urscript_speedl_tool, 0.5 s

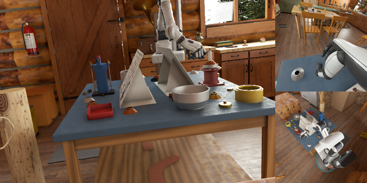R 425 243 1819, 21 92 34, 86 -1 -51, 17, tips 24 39 155, 24 94 156, 9 62 105, -14 57 94, -31 55 85. Base. Camera 1097, -3 23 97, 99 11 0

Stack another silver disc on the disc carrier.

speedl(in_tool([0.098, -0.094, 0.180, 0.25, 0.02, -0.52]), a=5)
rq_move(222)
set_thumb([0.000, 0.000, 0.000])
set_index([0.000, 0.000, 0.000])
set_middle([0.000, 0.000, 0.000])
set_ring([0.000, 0.000, 0.000])
set_little([0.000, 0.000, 0.000])
set_base([0.000, 0.000, 0.000])
